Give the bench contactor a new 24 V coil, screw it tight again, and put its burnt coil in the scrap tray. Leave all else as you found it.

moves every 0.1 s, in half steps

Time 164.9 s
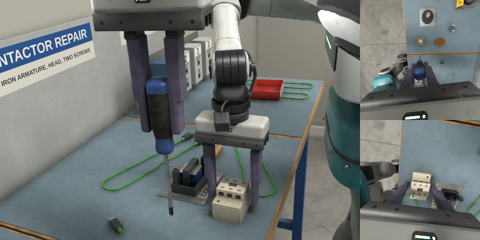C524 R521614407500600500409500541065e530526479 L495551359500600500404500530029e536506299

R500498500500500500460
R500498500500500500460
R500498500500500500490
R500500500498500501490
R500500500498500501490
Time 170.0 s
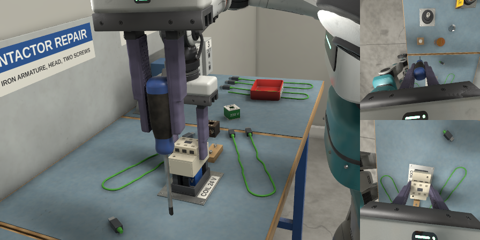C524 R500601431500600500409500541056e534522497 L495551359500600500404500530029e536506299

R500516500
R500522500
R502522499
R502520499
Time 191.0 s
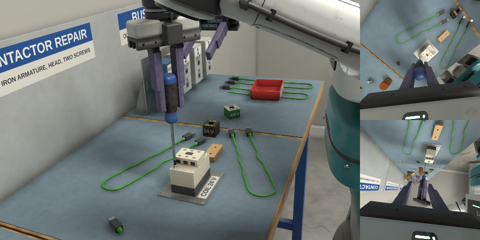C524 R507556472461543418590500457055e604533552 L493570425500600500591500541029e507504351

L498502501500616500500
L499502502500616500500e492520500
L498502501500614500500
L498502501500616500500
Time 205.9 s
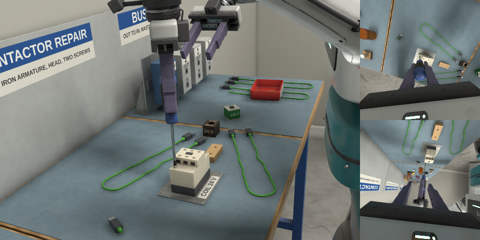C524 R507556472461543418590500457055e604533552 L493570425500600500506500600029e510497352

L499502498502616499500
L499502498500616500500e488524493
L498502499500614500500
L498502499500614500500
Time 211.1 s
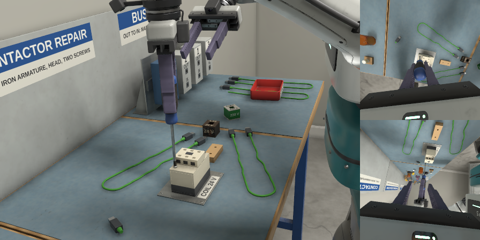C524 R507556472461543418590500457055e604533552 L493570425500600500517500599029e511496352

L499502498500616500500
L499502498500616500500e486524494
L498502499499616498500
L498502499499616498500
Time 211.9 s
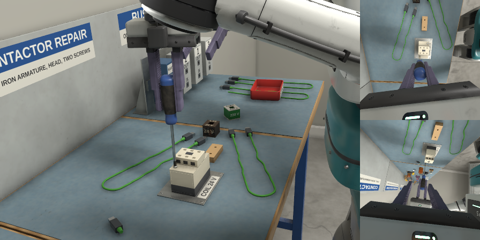C524 R507556472461543418590500457055e604533552 L493570424500600500594500467029e506507350

L498502501500616500500
L498502501500614500500
L499502502500614500500e494514502
L499502502500616500500
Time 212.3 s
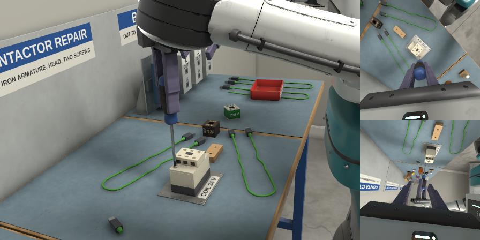C524 R507556472461543418590500457055e604533552 L492570425500600500535500406029e504511351

L501502502500616500500
L501502502500614500500
L501502502500616500500
L501502502500616500500e495516504
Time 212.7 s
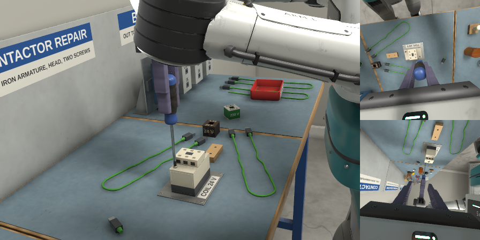C524 R507556472461543418590500457055e604533552 L492570425500600500451500413029e502516351

L501500502500608500500
L501494502500566500500
L500488500500516500500
L500488500500456500500
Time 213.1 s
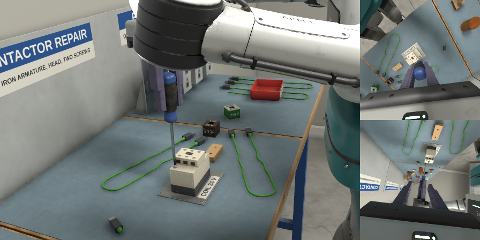C524 R507556472461543418590500457055e604533552 L492569425500600500425500434029e502517352

L500494500500408500500e506480498
L499498498500388500500
L499498498502386499500
L499500498502386499500
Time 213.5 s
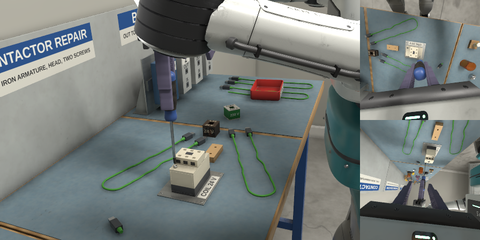C524 R507556472461543418590500457055e604533552 L492569425500600500498500400029e503513351

L500500500500384500500e508478498
L502500499499384498500
L502498499500386500500
L501500498500386500500
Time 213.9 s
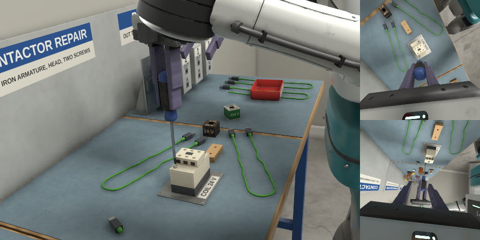C524 R507556472461543418590500457055e604533552 L493569425500600500575500434029e504509351

L502500499500386500500e510476499
L502500499500384500500
L502498499500384500500
L502498499500386500500
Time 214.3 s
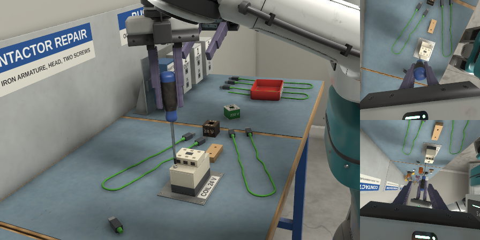C524 R507556472461543418590500457055e604533552 L493569424501600500599500515029e506505351

L501498502501386502500e513474502
L501500502501384502500
L501500502500384500500
L500500500500386500500e514472506
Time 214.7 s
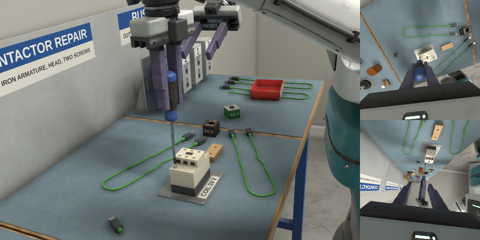C524 R507556472461543418590500457055e604533552 L493569425500600500553500585029e509500351

L501500502500386500500
L501498502500386500500
L500498500500384500500
L498500501500384500500e522468510
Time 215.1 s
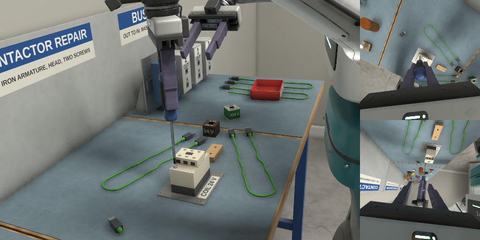C524 R507556472461543418590500457055e604533552 L493569425500600500469500595029e512494353

L501502502500394500500
L501506502500434500500
L500512500500484500500
L499510498500542500500
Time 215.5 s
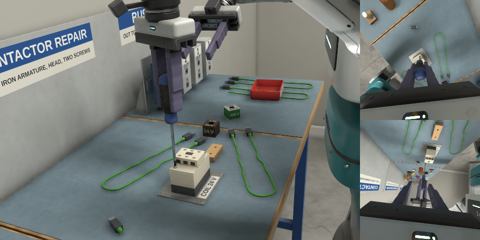C524 R507556472461543418590500457055e604533552 L493570425500600500439500579029e515490354

L502504499500586500500
L499502498500606500500
L499502498500608500500
L499502498500608500500
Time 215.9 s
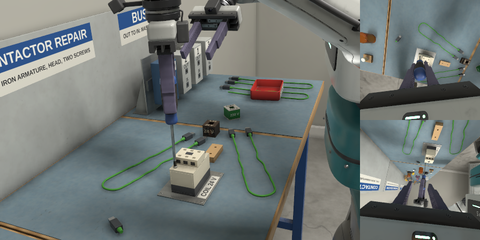C524 R507556472461543418590500457055e604533552 L493571425500600500513500599029e511496352

L499502498500608500500e487524491
L499502498500608500500
L499502498500610500500
L498502499500610500500
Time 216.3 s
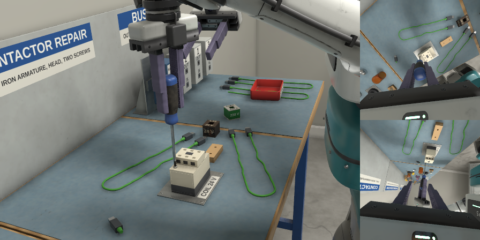C524 R507556472461543418590500457055e604533552 L493571425500600500582500558029e508501351

L498502499499608498500e491520497
L498502501500608500500
L498502501500608500500
L498502501500610500500
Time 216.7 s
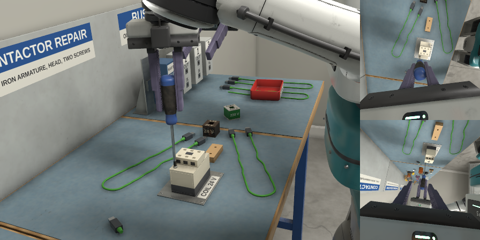C524 R507556472461543418590500457055e604533552 L493571424500600500598500480029e506506351

L498502501500610500500
L498502501500608500500e493516498
L498502501500608500500
L499502502500610500500
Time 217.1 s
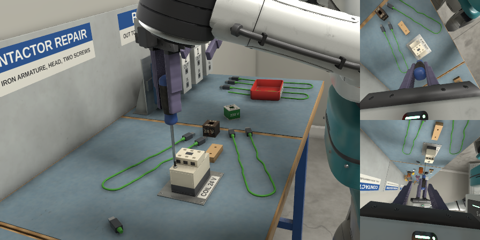C524 R507556472461543418590500457055e604533552 L492571425500600500553500415029e504510351

L499502502500612500500
L501502502500612500500
L501502502500610500500e496512501
L501502502500604500500
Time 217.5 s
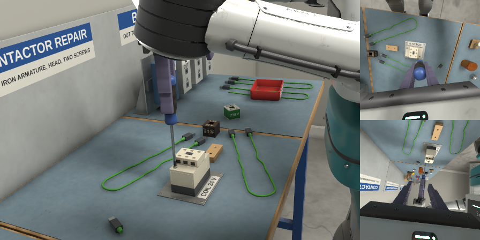C524 R507556472461543418590500457055e604533552 L492571425500600500477500403029e503514351

L501502502500592500500
L501502502500574500500
L501502502500558500500
L502502499500536500500
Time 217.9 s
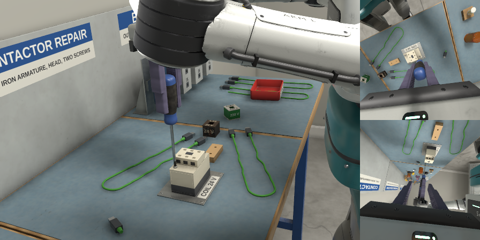C524 R507556472461543418590500457055e604533552 L492571425500600500436500423029e502516352

L502502499
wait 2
L500502500500502500500
L500498500500498500500
L500486500500496500500
L500474500500490500500
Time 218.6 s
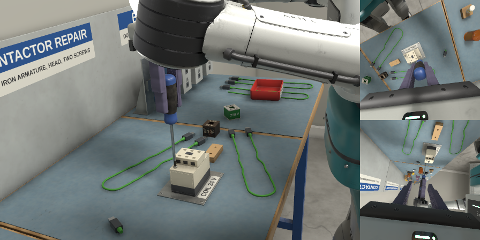C524 R507556472461543418590500457055e604533552 L492570425500600500436500423029e502516351

L501476502500450500500
L501484502500408500500e509474501
L500486500500388500500e510470499
L500484500500386500500e510472499
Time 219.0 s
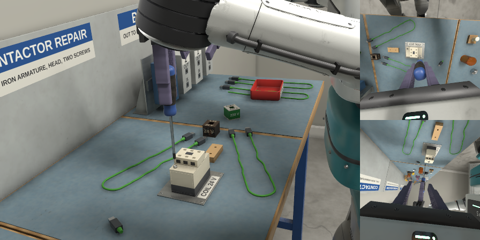C524 R507556472461543418590500457055e604533552 L492565425500600500488500401029e504511352

L502482501500386500500e511472501
L507482504502384499500e511472503
L514486510502384499500e512472505
L519492515500386500500e512472513
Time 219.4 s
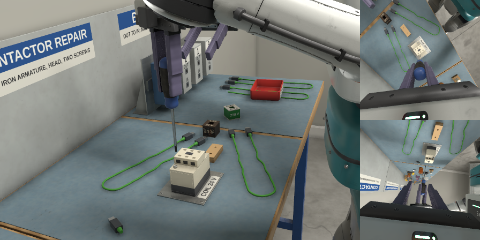C524 R507556472461543418590500457055e604533552 L494562426500600500569500427029e506505353

L523496520500386500500e514470517
L526498523500384500500
L528498523502384499500
L527500521502386499500
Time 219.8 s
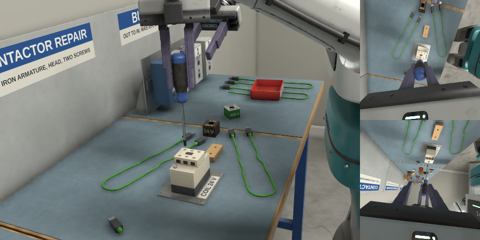C524 R507556472461543418590500457055e604533552 L500561431500600500600500505029e509498356

L527500521500386500500e522464518
L528500523500384500500e526460523
L525500521500384500500e525464521
L522502518500386500500e527466521
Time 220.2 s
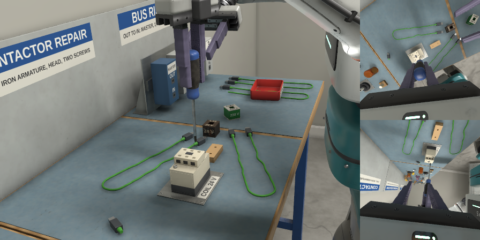C524 R507556472461543418590500457055e604533552 L505562436500600500560500580029e514491361

L517504514500386500500
L514506510500384500500
L508510506500384500500
L503512503500386500500
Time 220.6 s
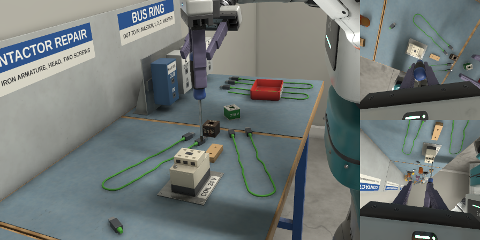C524 R507556472461543418590500457055e604533552 L508563438500600500478500598029e520484365

L501510502500386500500e534468515
L500506500500392500500
L502502499500432500500
hold
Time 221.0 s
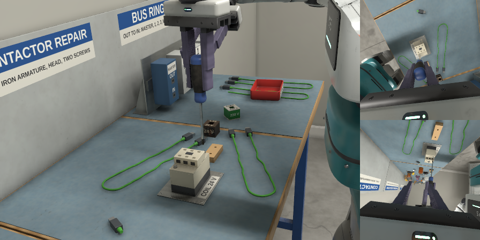C524 R507556472461543418590500457055e604533552 L509565438500600500419500559029e527479367

hold
L498500499500500500500
L500500500500496500500
L500506500500474500500
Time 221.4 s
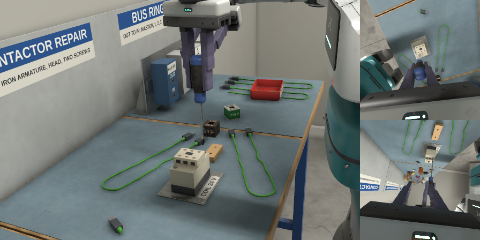C524 R507556472461543418590500457055e604533552 L509565438500600500418500557029e527478368

L500510500500452500500
L500512500500442500500
L501512502500444500500
L501516502500466500500
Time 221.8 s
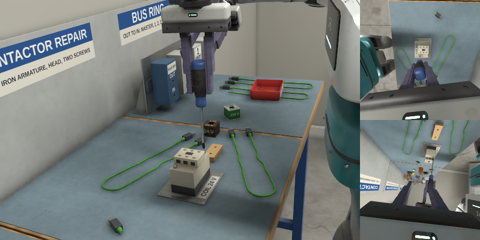C524 R507556472461543418590500457055e604533552 L509568438500600500402500520029e530476370

L498516501500496500500
L500510500500544500500
L502504499500588500500
L502504499500610500500
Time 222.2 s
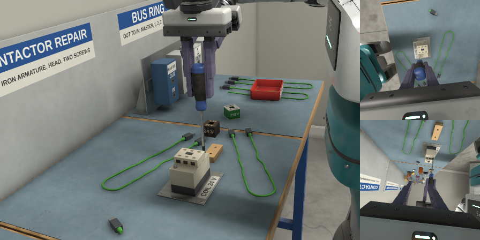C524 R507556472461543418590500457055e604533552 L509570438500600500412500547029e527479369

L502502499500614500500
L501502498500612500500
L499502498502612499500
L499502498501612498500e471530486
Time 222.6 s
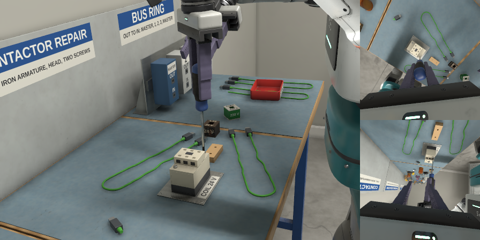C524 R507556472461543418590500457055e604533552 L509570438500600500477500597029e519486365

L499502498500612500500
L499502498500612500500
L499502498500612500500
L498502499502612499500
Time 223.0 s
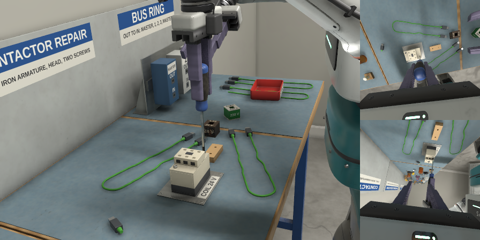C524 R507556472461543418590500457055e604533552 L509570438500600500558501582029e513492363

L498502499502612499500
L498502499500610500500e482528495
L498502501500610500500
L498502501500612500500
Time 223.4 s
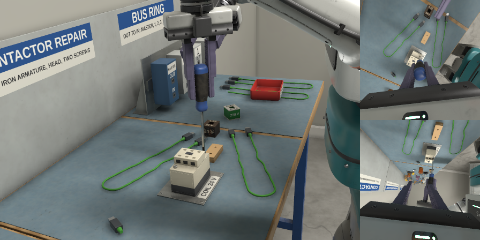C524 R507556472461543418590500457055e604533552 L509570437499600500599501512029e509499362

L498502501499612498500
L496502501499612498500e487528498
L498502501500612500500
L498502501500610500500
